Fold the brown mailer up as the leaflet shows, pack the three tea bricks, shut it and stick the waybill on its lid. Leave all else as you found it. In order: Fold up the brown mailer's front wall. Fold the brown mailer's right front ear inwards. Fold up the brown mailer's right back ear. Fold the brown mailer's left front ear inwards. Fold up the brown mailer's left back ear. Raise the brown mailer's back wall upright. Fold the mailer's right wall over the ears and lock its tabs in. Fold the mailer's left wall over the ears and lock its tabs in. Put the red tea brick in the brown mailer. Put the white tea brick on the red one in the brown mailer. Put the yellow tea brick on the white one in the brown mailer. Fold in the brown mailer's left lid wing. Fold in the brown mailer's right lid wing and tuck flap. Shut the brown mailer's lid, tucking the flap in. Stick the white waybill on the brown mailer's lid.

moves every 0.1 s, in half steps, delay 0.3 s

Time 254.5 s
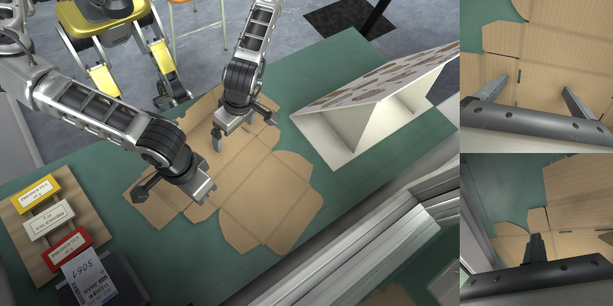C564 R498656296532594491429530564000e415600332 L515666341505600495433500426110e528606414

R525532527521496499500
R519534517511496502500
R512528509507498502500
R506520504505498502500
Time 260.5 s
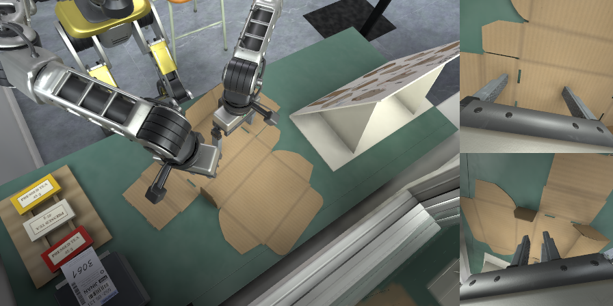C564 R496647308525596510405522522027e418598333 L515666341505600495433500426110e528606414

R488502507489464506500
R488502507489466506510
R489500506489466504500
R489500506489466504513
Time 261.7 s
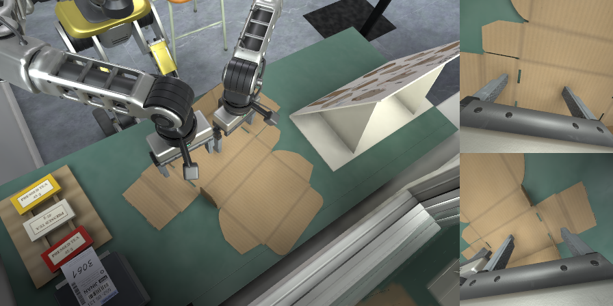C564 R488647313509600500419507442095e414594333 L515666341505600495433500426110e528606414

R496504501498480505500
hold
hold
R501502497500500500500
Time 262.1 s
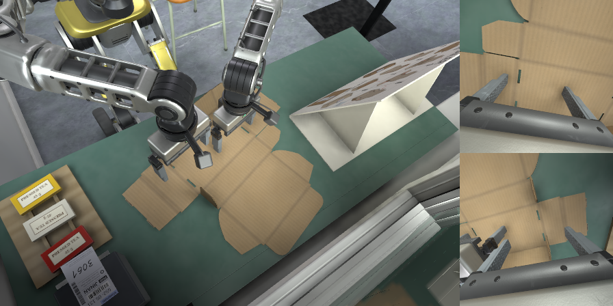C564 R486647314504600497435500424110e414594333 L515666341505600495433500426110e528606414

R503508497
R503540497e501510497
R504576499
R502590499
R500582500
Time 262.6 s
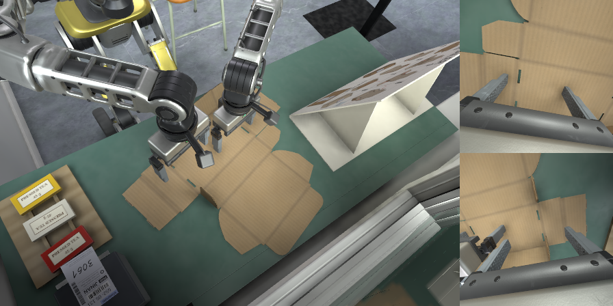C564 R486648314504600496436500423110e414594333 L515666341505600495433500426110e528606414

R500564500
R499544498
R499530498
hold
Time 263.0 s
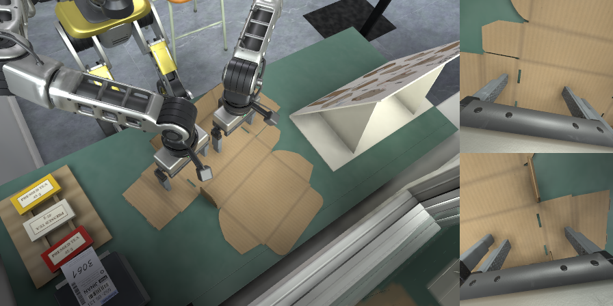C564 R486666315504600497436500423110e414601331 L515666341505600495433500426110e528606414

hold
L495490510503500503494e505488509
L497452520501496504464e512466521
L506430538492484503500
L507440561488474502469
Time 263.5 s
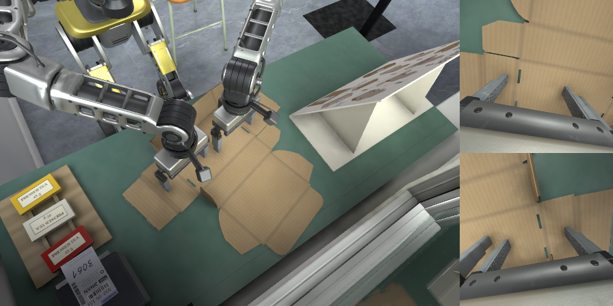C564 R486666314504600496436500423110e414602331 L515666341506600495433500426108e528606414

L508454574487470500500
L500462575488468502480
L484476572486466503500
L468488569486466503485e521480565
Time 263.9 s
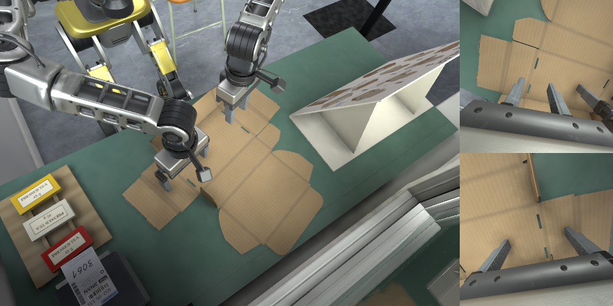C564 R486666314504600496436500423110e414602331 L515654352505599490444495418044e534599424

L456496565488468502500
L452504562489468504490
L460524553487470505500
L474550539488472502500
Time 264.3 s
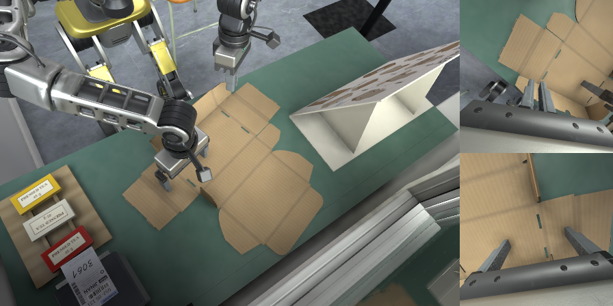C564 R486666314504600496436500423110e414602331 L510649368508598480466484407010e541595440

L493576515492478501500
L509584497496486501500e505532492
L521552488499490503500
L527508482499490504500
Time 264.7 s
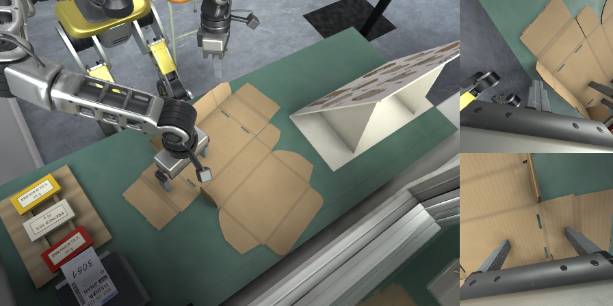C564 R486666314504600496436500423110e414602331 L503656379512596473486474404000e544595447

L537484472497486510500
L541480461496480512500
L536482453498476513500
L522482445499474515500
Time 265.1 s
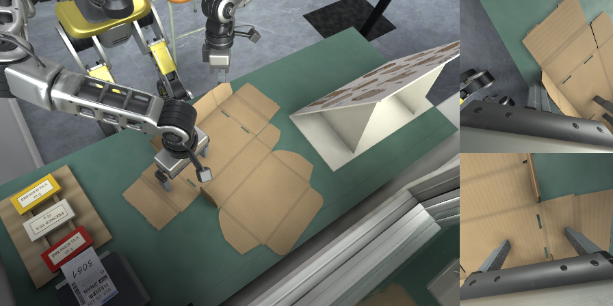C564 R486666314504600496436500423110e414602331 L507663376511595472496472404000e545600447

L507484442497474516500
L493488445495476517500
L480492450494476517500e488496468
L468498454492476520500
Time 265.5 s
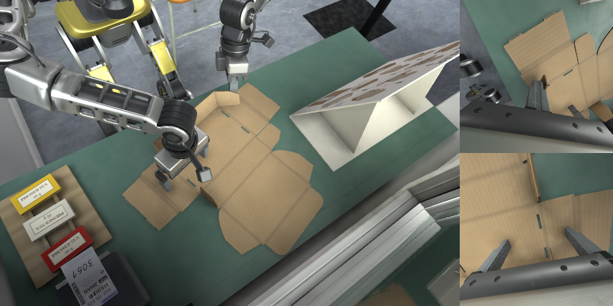C564 R486666314504600496436500423110e414602331 L513659366506596472516471406000e544601445

L464502464490476521500
L463506475490478521500
L463510486492482518500
L467512491493484515500
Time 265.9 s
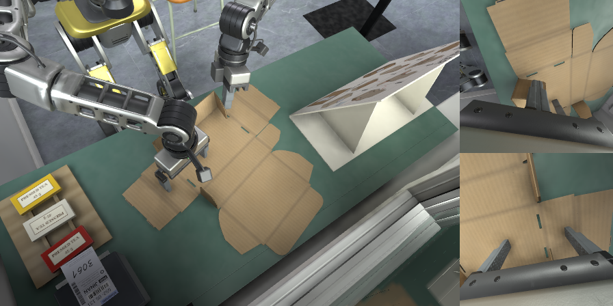C564 R486666314504600496436500423110e414602331 L508657356498595468537471412000e542600438

L475512494496488512500
L482510498499492509500
L491506499
hold
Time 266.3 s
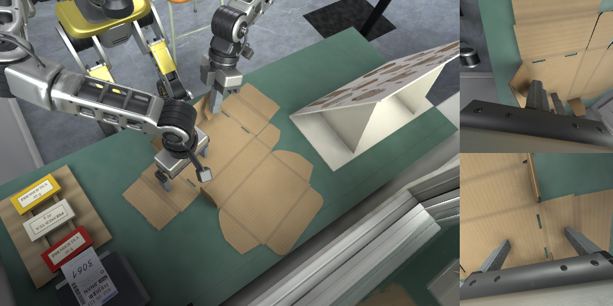C564 R486666314504600496436500423110e414602331 L500659354492592461553471420000e542603436

hold
hold
hold
hold
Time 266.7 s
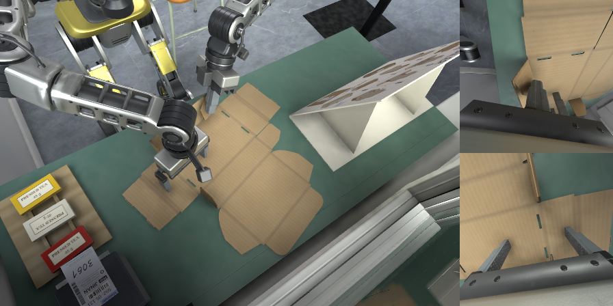C564 R486666314504600496436500423110e414602331 L499659354490592461555472421000e542604436

L503506497
hold
L503506497500500500500
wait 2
L521468488509492501500
L543436482517482500500e484458485
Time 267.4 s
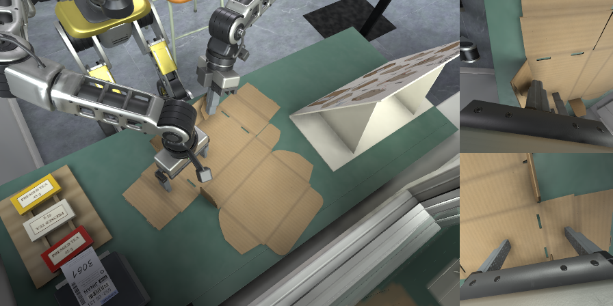C564 R486666314504600496436500423110e414602331 L499660353490591461555472421000e542604436

L564436487518478496500
L583460495517476489500
L597480503513476484500
L602494510510478479500
